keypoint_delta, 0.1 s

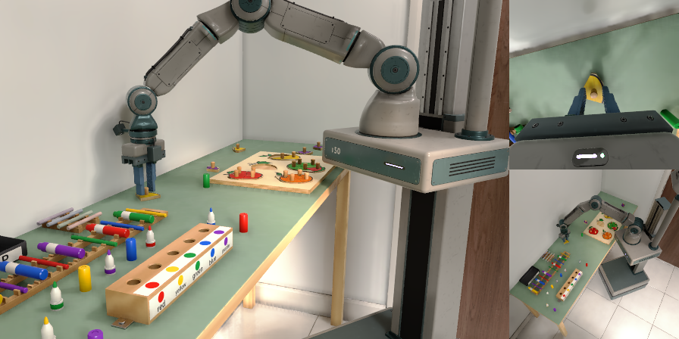R -276 344 1195, 0 100 0, 49 0 87, 30. Base. Camera 369, 0 24 97, 100 -1 0

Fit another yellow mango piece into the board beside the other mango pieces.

R500500500514500526485500474
